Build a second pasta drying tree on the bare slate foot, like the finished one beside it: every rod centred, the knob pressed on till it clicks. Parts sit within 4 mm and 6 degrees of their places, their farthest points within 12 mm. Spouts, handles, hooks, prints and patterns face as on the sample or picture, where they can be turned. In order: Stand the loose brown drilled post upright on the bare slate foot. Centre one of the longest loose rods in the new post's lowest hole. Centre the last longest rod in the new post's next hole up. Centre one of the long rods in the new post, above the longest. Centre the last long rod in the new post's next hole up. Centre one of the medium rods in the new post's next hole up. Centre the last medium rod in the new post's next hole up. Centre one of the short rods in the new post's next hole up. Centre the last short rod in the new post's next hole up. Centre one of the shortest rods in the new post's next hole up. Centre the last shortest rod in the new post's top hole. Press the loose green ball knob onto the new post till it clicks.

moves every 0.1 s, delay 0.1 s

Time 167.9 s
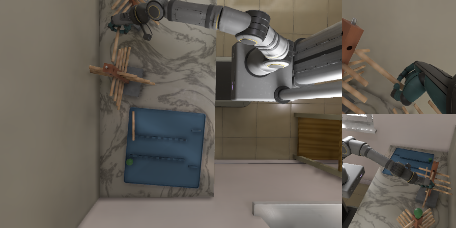C593 R453704323465592481407468518001t515529590i516546592m505538553e569659311

hold
R499499494502501500500
R499500488504501499500
R499500487
R499500491
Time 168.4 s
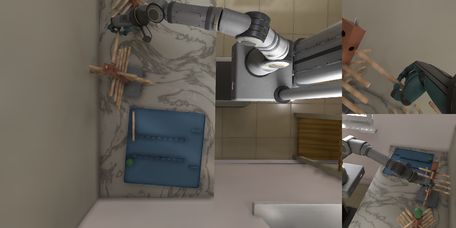C593 R453704321465592483407468517001t515529590i516546592m505538553e569659309

R499499496
R499499496
R500499496
R500500495
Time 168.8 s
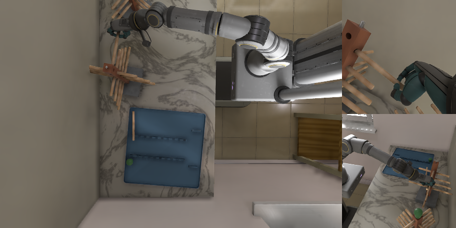C593 R452704319465593485407468517001t515529590i516546592m505538553e569659307

R499500495
R499500494
R499499496
hold
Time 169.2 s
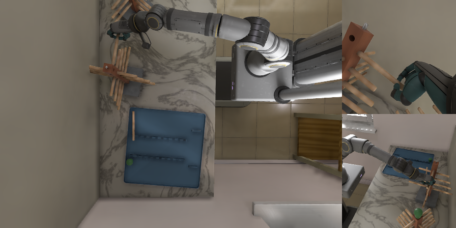C593 R452704317465593485407468517001t515529590i516546592m505538553e569659306

hold
hold
R499500486
R497500471
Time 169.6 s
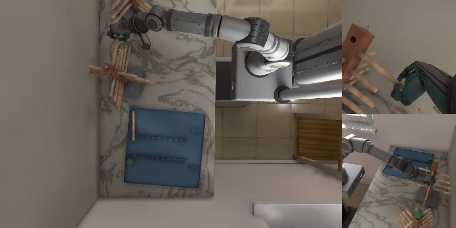C593 R452704316465593485407468517001t515529590i516546592m505538553e569659306

R496499458501500500500
R496499456
R497499461
R498500469
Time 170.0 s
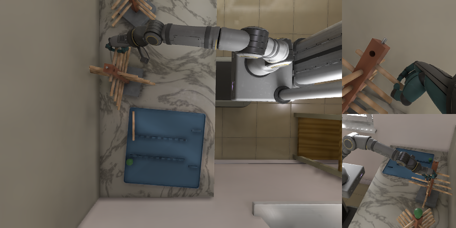C593 R451704303465593486407468517001t515529590i516547592m505538553e569659299

R498500479
R499499486
hold
R500500497
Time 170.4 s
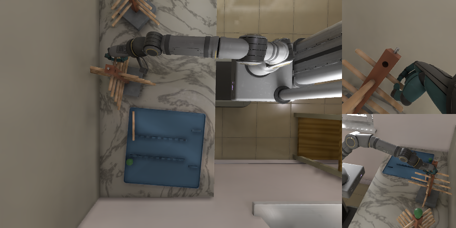C593 R450704295465593486407468517001t515529590i516547592m505538553e568660294

R500500500
hold
hold
Rt502509496i502490494
Rt500501500i500499500
